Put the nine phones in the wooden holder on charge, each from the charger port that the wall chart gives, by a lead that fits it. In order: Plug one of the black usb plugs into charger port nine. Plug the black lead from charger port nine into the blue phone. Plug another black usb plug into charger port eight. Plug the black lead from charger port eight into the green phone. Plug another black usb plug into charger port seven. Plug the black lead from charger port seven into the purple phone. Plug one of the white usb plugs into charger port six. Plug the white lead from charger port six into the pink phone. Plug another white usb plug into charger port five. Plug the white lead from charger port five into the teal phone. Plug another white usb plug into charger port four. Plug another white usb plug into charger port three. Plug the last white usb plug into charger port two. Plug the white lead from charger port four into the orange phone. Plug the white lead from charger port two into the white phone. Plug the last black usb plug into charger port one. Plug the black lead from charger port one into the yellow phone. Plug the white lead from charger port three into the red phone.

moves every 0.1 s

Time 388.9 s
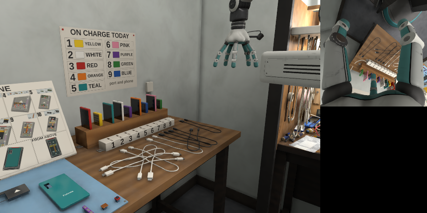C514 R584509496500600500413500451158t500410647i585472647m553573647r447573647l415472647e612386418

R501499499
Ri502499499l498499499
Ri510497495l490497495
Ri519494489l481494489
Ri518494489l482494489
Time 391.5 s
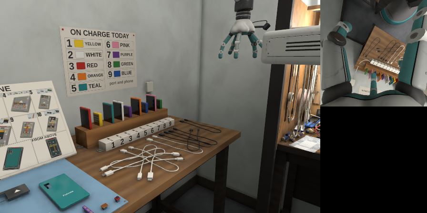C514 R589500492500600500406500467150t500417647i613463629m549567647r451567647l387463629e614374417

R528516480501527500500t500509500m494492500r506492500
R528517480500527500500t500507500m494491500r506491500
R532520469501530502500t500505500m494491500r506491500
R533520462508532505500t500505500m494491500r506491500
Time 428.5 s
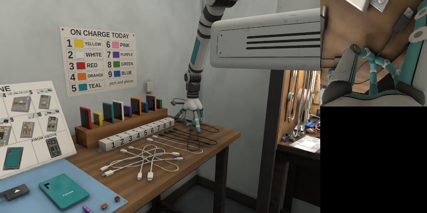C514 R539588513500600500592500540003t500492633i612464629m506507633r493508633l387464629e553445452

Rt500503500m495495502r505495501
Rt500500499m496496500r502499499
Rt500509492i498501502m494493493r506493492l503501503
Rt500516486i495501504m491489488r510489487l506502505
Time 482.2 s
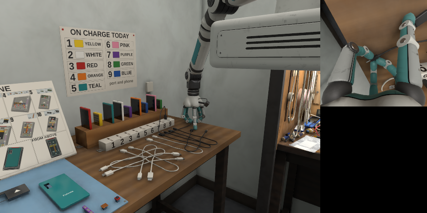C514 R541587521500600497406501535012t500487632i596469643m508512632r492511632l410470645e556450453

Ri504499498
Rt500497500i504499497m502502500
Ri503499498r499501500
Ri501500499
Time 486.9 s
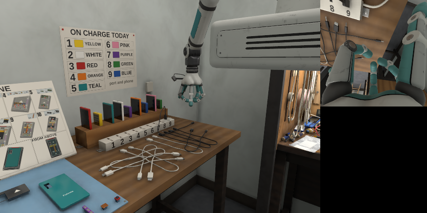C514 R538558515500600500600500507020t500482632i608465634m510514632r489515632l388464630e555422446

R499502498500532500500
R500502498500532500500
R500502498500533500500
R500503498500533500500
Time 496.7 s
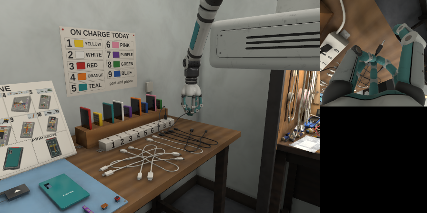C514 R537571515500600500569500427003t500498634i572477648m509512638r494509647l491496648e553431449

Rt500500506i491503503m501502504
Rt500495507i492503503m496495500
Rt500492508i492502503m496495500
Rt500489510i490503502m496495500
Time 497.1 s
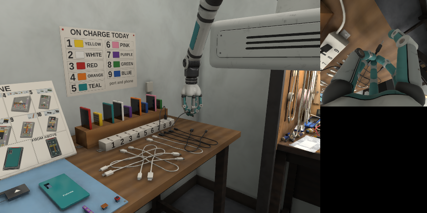C514 R537571515500600500569500427003t500496640i562480652m508511640r493510648l489495649e553431449

Rt500495504i489503502m496495500
Rt500498501i489504501m496495500
Rt500500499i489504501m497496500
Rt500498501i489504500m498498501
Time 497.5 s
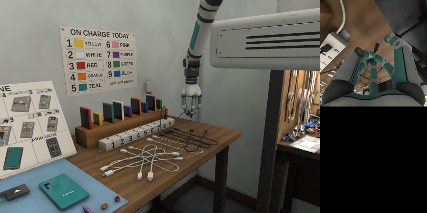C514 R537571515500600500569500427002t500493642i549484653m505506641r493510648l489495649e553431449

Rt500496504i489504500m499500502
Rt500495504i489503500m500501502
Ri490503500m501502503
Ri490503499m501503503
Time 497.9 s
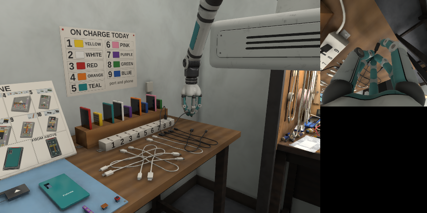C514 R537571515500600500569500427005t500490645i537488653m506507644r493510648l488495649e553431449

Ri489504499m501503503
Ri493502497
Ri489503498
Ri490503498
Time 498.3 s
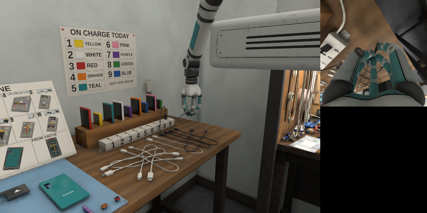C514 R537571515500600500569500427007t500490645i527491651m508510646r493510648l488495649e553431449

hold
Ri491503498
Ri490503497
Ri490503497
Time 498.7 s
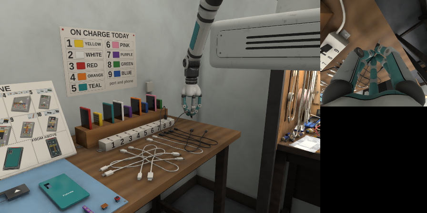C514 R537571515500600500569500427007t500490645i516494649m508510647r493510648l488495649e553431449

Ri492503497
hold
hold
Ri497501499
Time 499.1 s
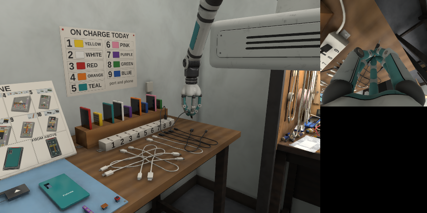C514 R537571515500600500569500427007t500490645i512496648m507510647r493510648l488495649e553431449

hold
hold
Rt500504500i495502499m496495499r503496498l501501498
Rt500519489i487504492m492489492r508489492l512505493
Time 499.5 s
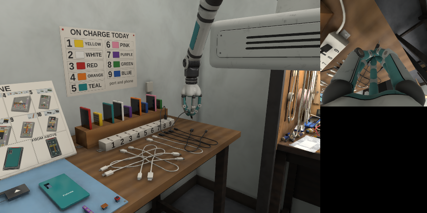C514 R537571515500600500569500427005t500491646i512496648m507509647r493509648l488495649e553431449

Ri487504492m492489492
Rm492489492l513505492
Ri487504492m493489492r508489492l511504493
hold
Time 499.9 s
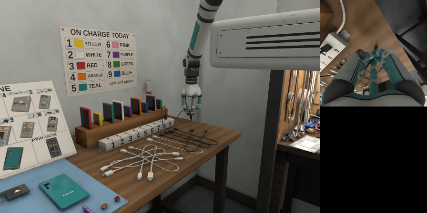C514 R537571515500600500569500427001t500494645i511497647m504507645r493509647l490498647e553431449

hold
hold
hold
hold
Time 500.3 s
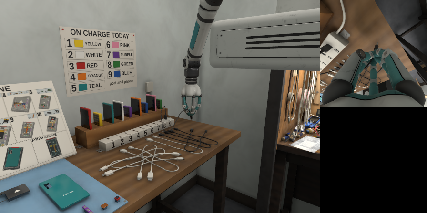C514 R537571515500600500569500427001t500494645i511497647m504507645r493509647l490498647e553431449

hold
hold
Ri505498500r506492495l508502495
Ri506497501r508489492l514504492
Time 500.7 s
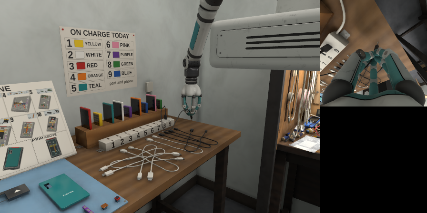C514 R537571515500600500569500427001t500494645i513497647m505507645r493509647l490498647e553431449

Ri506497500
Ri506497500m492490492
Ri506498500
Ri506498500
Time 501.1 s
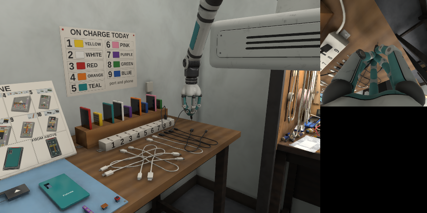C514 R537571515500600500569500427000t500494644i520494647m504505644r494509647l490498647e553431449

Ri506498500m493491492
Ri506498499
Ri506498499
Ri506498499m493491492
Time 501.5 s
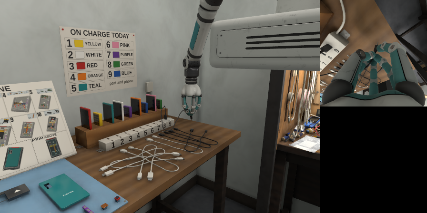C514 R537571515500600500569500427000t500494644i526492646m504505644r494509647l490498647e553431449

Ri507498499
Ri508497500
R501495499i509497501
R502477502i510497501
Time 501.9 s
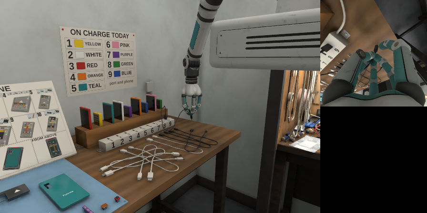C514 R537570515500600500569500427000t500494644i535489646m504505644r494509647l490498647e553431449

R503460504500498500500i510497501
R503461504501488499500i510497500
R503472502503477499500i510497500
R502479501503472498500
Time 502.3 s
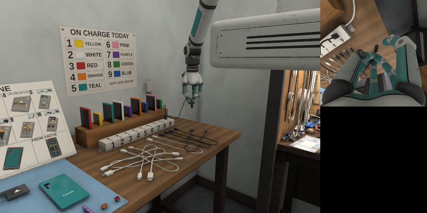C514 R538556516500600502580501440000t500494644i545486647m504505644r494509647l490498647e555421445

R502479501503471498500
R501479501503470498500
R502479502504470498500
R502480501504471497500
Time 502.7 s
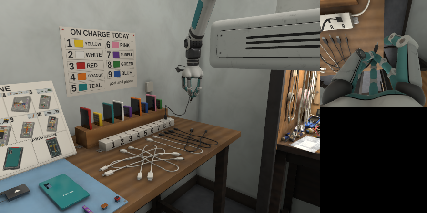C514 R539547518502600509599500486000t500495644i549484647m504505644r493509647l490498647e555414441

R501479501504471496500
R500479501504471496500
R499480502504471496500
R498480502503471496500
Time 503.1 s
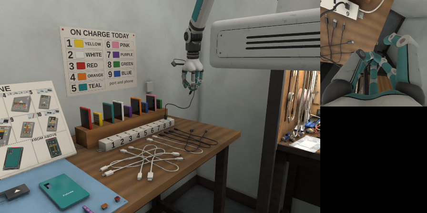C514 R539538519502599516596493528000t500495644i549484647m504505644r493509647l490498647e556407437

R497481502503471495500
R494482502504471495500
R490484502504471495500
R488486502504471494500
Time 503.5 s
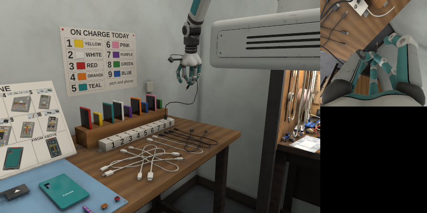C514 R536532520502598521578485561000t500495644i549484647m504505644r493509647l490498647e555403433

R487487502504471494500
R486488502504472494500
R485489502504472494500m493490492
R485490503504471493500
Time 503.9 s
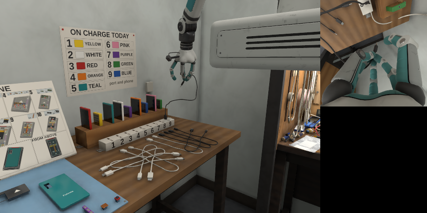C514 R529527522500596528538474589000t500495644i549484647m504505644r493509647l490498647e553400431

R485491503504471493500
R484492502504472492500
R484492501504472492500
R484493501504472492500
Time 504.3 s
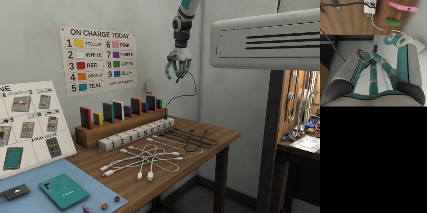C514 R522524524499594533495467594000t500495644i549484647m504505644r493509647l490498648e551400429

R484493501504472492500
R483494501504472491500
R483495500504472491500
R483497499504472491500
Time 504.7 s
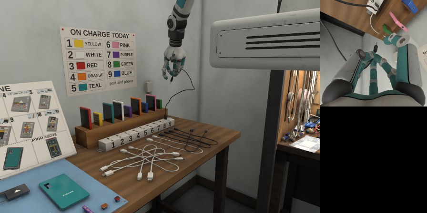C514 R515522524496593537453465581000t500495644i549484647m504505644r493509647l490498648e548399428

R483499498504472491500
R483500497504473490500
R483501496504473490500
R483502496503472490500
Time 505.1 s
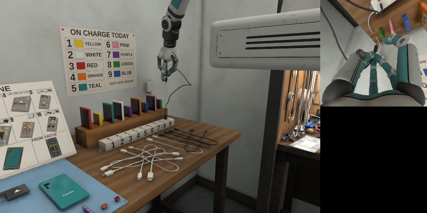C514 R507522523494591540420471553000t500495644i549484647m504505644r493509647l490498648e545400427

R484503495503472490500
R484503495504473490500
R482503495504474490500
R473506493503479493500
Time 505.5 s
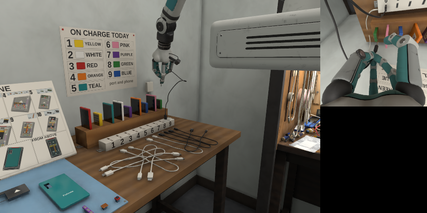C514 R499524522491590542403483516000t500495644i549484647m503505644r493509647l490498648e542401427

R462510490503486496500
R453517487502492498500
R451523486
R465530489500500500500
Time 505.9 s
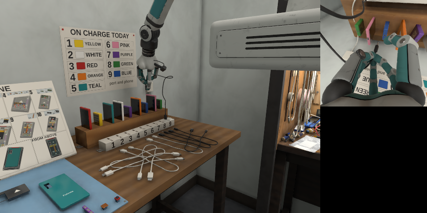C514 R479533517490590543401486506000t500495644i549484647m503505644r493509647l490498648e532408427

R483532494499502500500
R496521498
R500507499
hold
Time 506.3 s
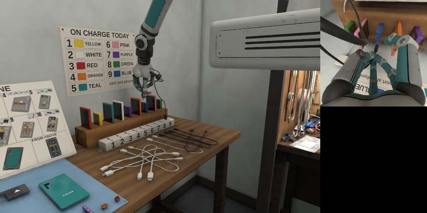C514 R476540516491590542401486508000t500495644i549484647m503505644r493509647l490498648e527415429

hold
hold
hold
hold
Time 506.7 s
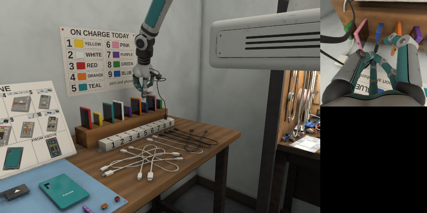C514 R476540516490590542401486508000t500495644i549484647m503505644r493509647l490498648e528415429

hold
hold
hold
R502499500
hold
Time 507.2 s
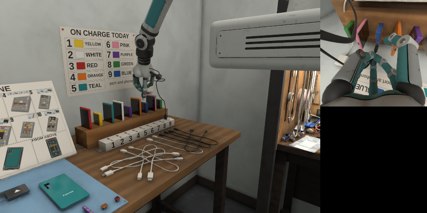C514 R476540516490590542401486508000t500495644i549484647m503505644r493509647l490498648e528415429

hold
hold
hold
hold
R503501498501497498500
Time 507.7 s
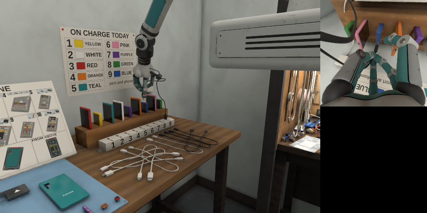C514 R477540516491590542401486507000t500495644i549484647m503505644r493509647l490498648e528415429

R505503496501495497500
R504502497500496497500
R502500499500498499500
hold
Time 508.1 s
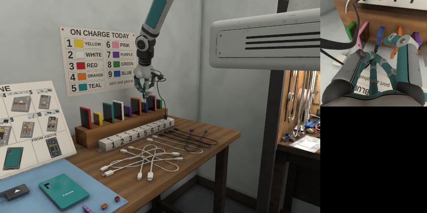C514 R478542515491590542401489502000t500495644i549484647m503505644r493509647l490498648e528415429

hold
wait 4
R501500500
R500501501
R499502502
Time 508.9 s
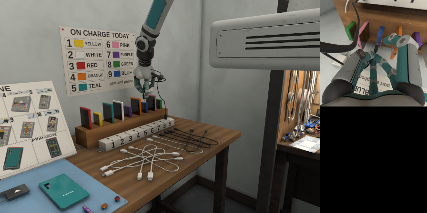C514 R477542516491590542401489502000t500495644i549484647m503505644r493509647l490498648e527415429

R498503502
R499503502
R499503502
R499502502
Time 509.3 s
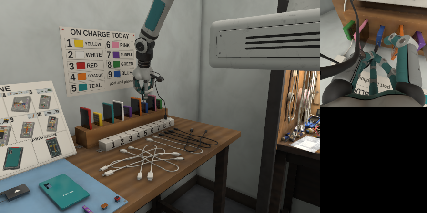C514 R476544517491590542401489502000t500495644i549484647m503505644r493509647l490498648e527418430

R501502499
R503503497
R504505497
R504506497
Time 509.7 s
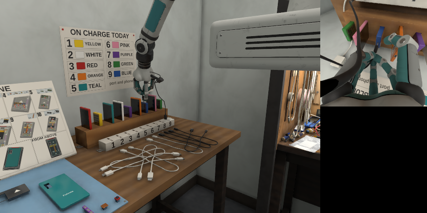C514 R477545516491590542401489502000t500495644i549484647m503505644r493509647l490498648e527418430

R504507497
R503509498m493489491
R503511499
R503511499r509489492
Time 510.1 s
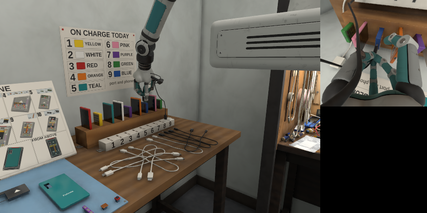C514 R477546516491590543401489502000t500495644i549484647m503506643r493509646l490498647e526419431

R503513499
R503515499
hold
hold
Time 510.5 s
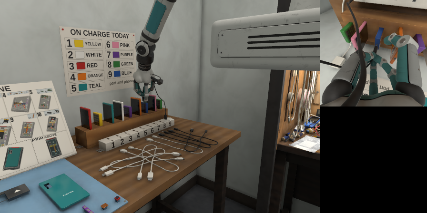C514 R477546516490590543401488502000t500495643i549484647m503506643r493509646l490498647e526419431

R504509499
R504504499
R503503499
R503502499
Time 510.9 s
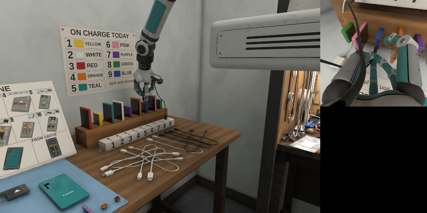C514 R477546516491590543401489502000t500495644i549484647m503506643r493509646l490498647e526419431

hold
hold
hold
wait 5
R502503499i492503501
